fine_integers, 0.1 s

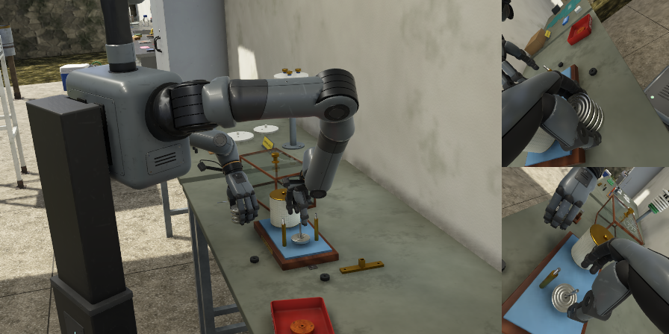R 493 -112 121, 1 2 -100, 42 91 2, 66, tips 16 4 123, 27 87 125, 6 87 125, -13 40 65. L 439 91 74, -1 -3 -100, 23 97 -3, 49, tips 17 -13 124, 26 -79 125, 6 -79 125, -15 -72 121. Base. Camera -630 -1216 837, 61 71 -34, 74 -67 -6
49298,-11213,12132,6702,30593,277,6588,1647,437,12342,2719,8662,12475,560,8687,12469,-1311,4005,6546,43950,9062,7387,-3680,-31121,430,4867,1719,-1345,12384,2641,-7854,12513,560,-7869,12458,-1482,-7204,12110,0,0,0

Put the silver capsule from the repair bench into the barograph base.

49188,-14040,13847,6904,30551,611,6413,1642,603,12342,2708,8686,12474,560,8698,12470,-1327,4014,6581,44945,4915,10323,-4518,-31040,422,3394,1860,-2731,12223,2641,-7031,12437,460,-7369,12358,-1500,-7198,12114,-9,-1,-4
